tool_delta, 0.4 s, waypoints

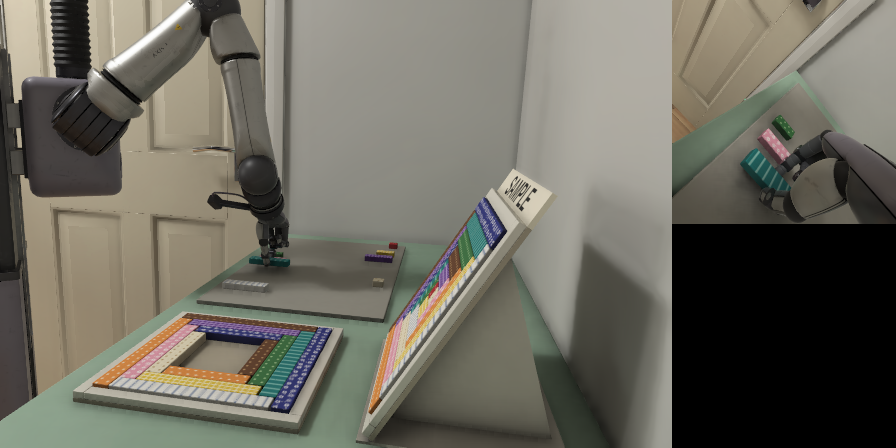R -123 271 1015, 0 100 0, 22 0 97, 8, tips 13 24 104, 13 52 105, 6 37 60, -8 34 54. Base. Camera 302, 1 19 98, 100 -3 0

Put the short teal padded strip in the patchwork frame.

R484419481500503499492t501509498i501492497m500500496r500500497 B500500500
